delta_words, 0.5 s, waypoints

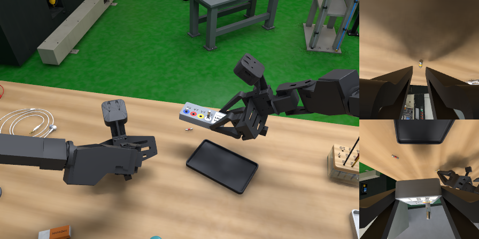R 74 473 468, -77 57 29, -40 -8 -91, 46. L -158 572 469, -26 68 69, -95 -6 -30, 16. Camera 595, -1 71 70, 100 2 0

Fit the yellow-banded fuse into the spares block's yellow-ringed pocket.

R right 0 close 10 L down 5 away 1 tipright 1 close 3
